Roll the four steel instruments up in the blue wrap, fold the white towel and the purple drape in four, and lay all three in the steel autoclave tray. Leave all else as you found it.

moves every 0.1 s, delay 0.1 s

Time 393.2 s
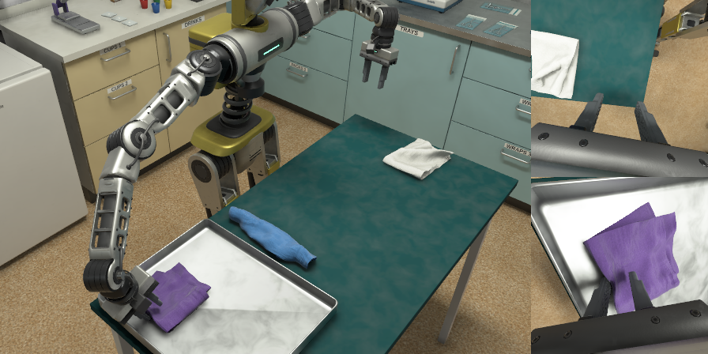C539 R438747436527591533561458567030e429663482 L589705629493599492431501573051e567658701

R498489498499500501500
R497486497497500502504
R497483497497500502500
R497481497497501502500
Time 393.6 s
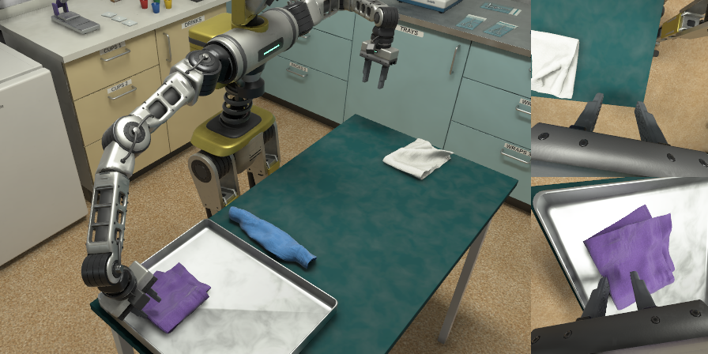C539 R437742435525592530562461568034e424659484 L589705629493599492431501573051e567658701

R497480496497501502500
R497481496497500502500
R498489498498500502500
hold
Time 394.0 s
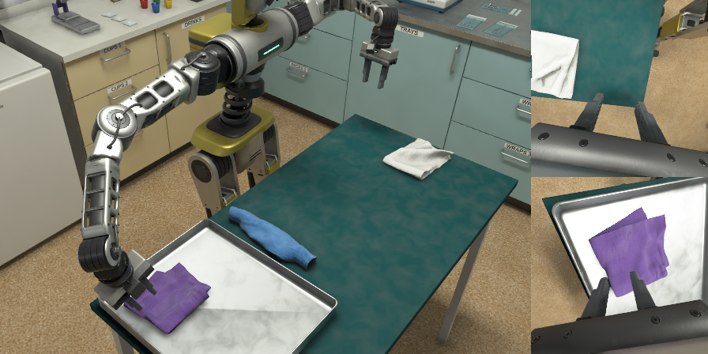C539 R436733434523594526563466569034e419657487 L589705629493599492431501573051e567658701

R500500500
hold
R503500502500500500504
R515496511499500499500
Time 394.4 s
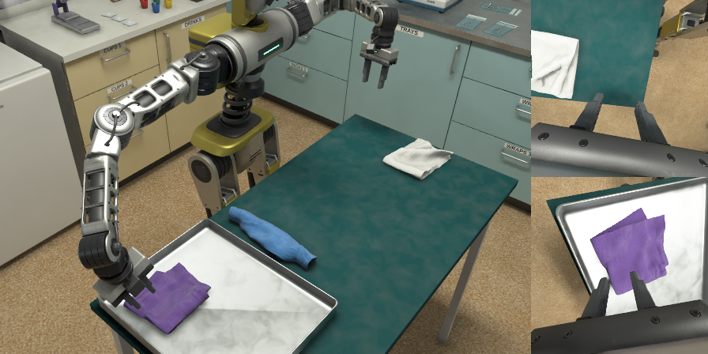C539 R436733434522594526564466569038e418657487 L589705629493599492431501573051e567658701

R528490520497500498500
R534487524496501498500
R535488525497501498504
R535489525497500498500
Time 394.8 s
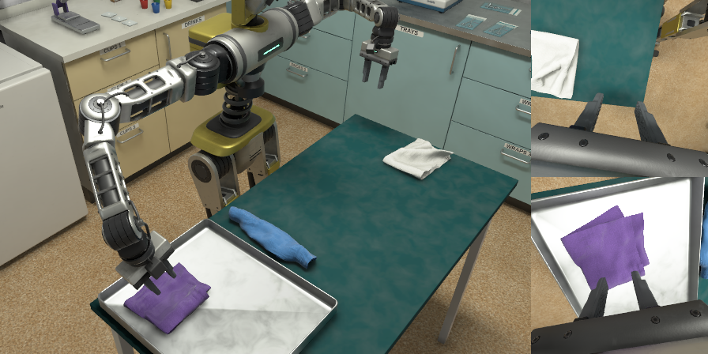C539 R450728444524595521564468570042e409654495 L589705629493599492431501573051e567658701

R535489525497500498500e489499510
R535488525497501498500e491501509
R536489525497501498504e494501506
R535490526497500498500
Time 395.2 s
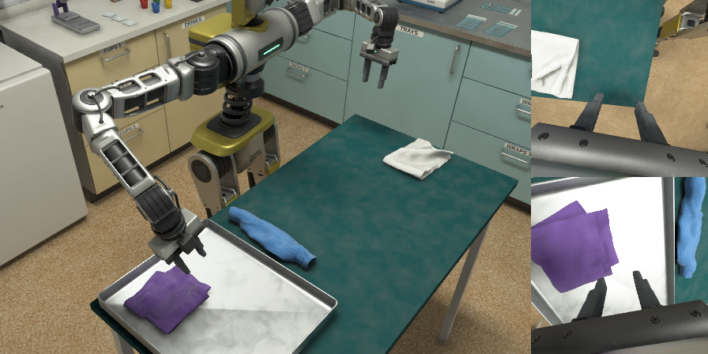C539 R466723454527595515564471571046e405653499 L589705629493599492431501573051e567658701

R535492527497500498500
R535495528498501498500
R536497529499501498500
R537500531500500498500
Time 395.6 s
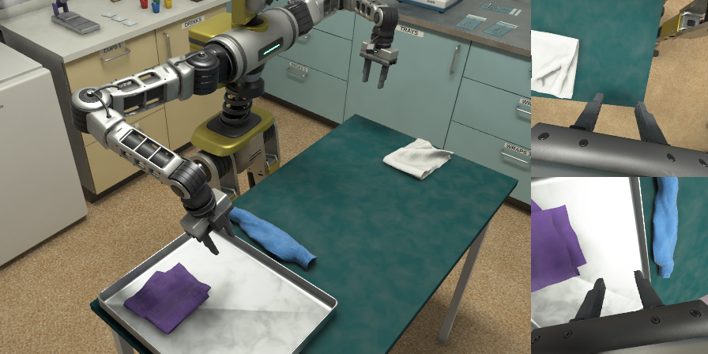C539 R482721467530595511563472572046e406653498 L589705629493599492431501573051e567658701

R537502532500500498500
R537502531500500498500
R536501531500500498500
R536501532500501498500
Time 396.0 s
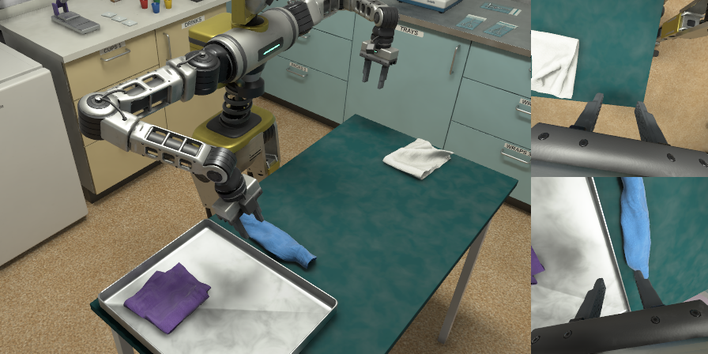C539 R497721479532594511563470572046e411653493 L589705629493599492431501573051e567658701

R537502532499501498500
R537502532499500497500
R536502532
R536501531500501498500
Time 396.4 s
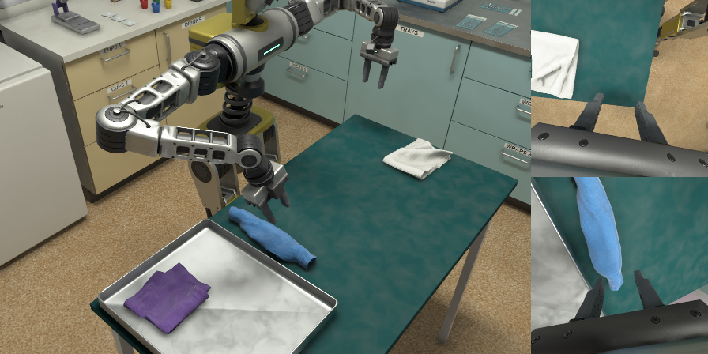C539 R513722493535593510562469572046e422656485 L589705629493599492431501573051e567658701

R537502531500501498500e540507482
R536502532500501498500e545507485
R537501531499501498500e549508488
R536502531499500498500e549508491
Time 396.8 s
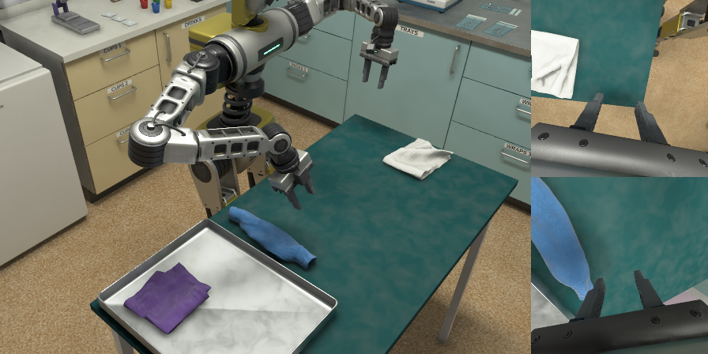C539 R532723509538592508562468572046e446661476 L589705629493599492431501573051e567658701

R536502532500500498500e550508495
R537501532500501498500e551509499
R537501531499501498500e552510504
R536502531499500498500e550510508
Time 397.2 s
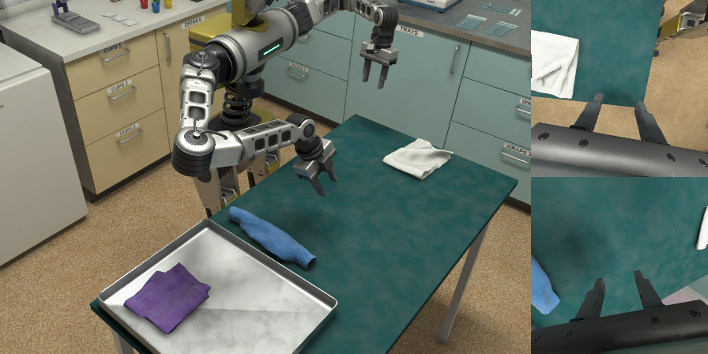C539 R547724521540591508561467572046e463664475 L589705629493599492431501573051e567658701

R536502532500500497500e548508512
R535502531e546506515
R534503530499501498500
R532504528
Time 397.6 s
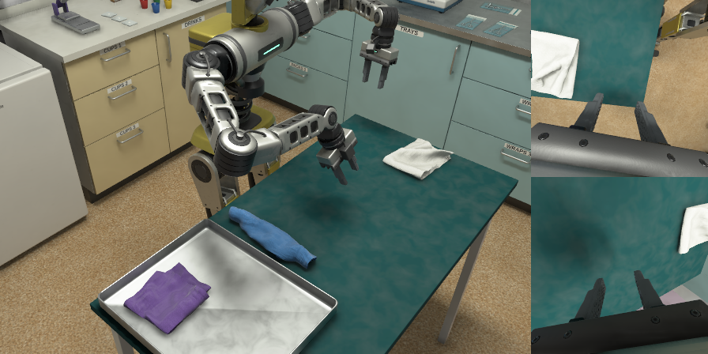C539 R565725536543590506561466572046e491668482 L589705629493599492431501573051e567658701

R529505527500500498500
R527506525
R527507525500500498500
R527506525e527505523
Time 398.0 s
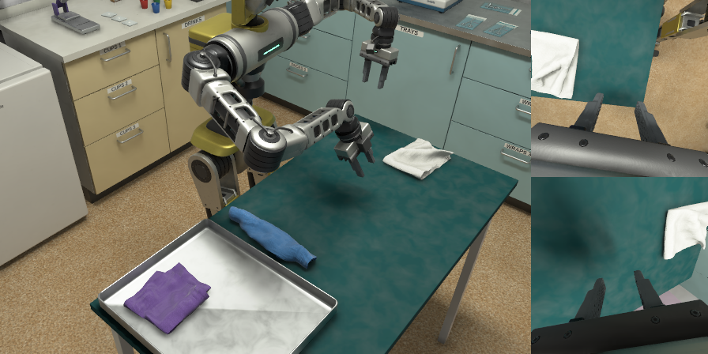C539 R578728548545589506560465572046e505672491 L589705629493599492431501573051e567658701

R526506525500501499500e526503524
R526507524500501499500e524504525
R526508524500500498500
R526507524
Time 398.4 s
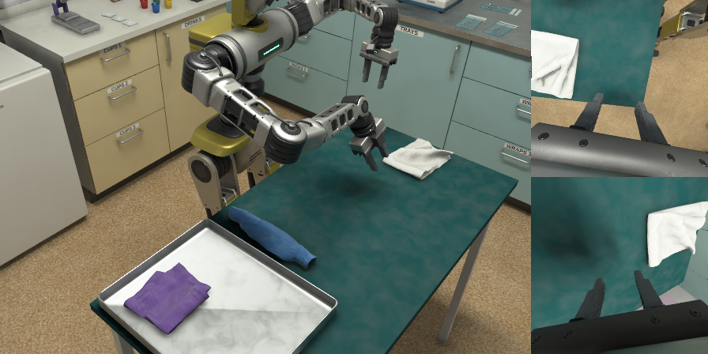C539 R590731559546588506560464571046e516674502 L589705629493599492431501573051e567658701

R526506525500500499500
R527506525500501498500
R526507525
R526507524
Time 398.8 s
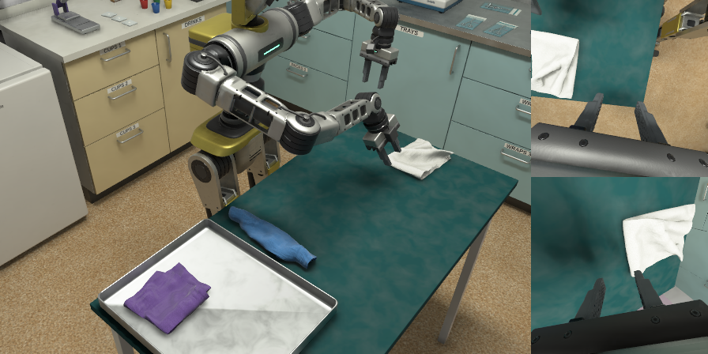C539 R602734570548588505560463571046e524677516 L589705629493599492431501573051e567658701

R524506522500500498500
R515503514
hold
hold
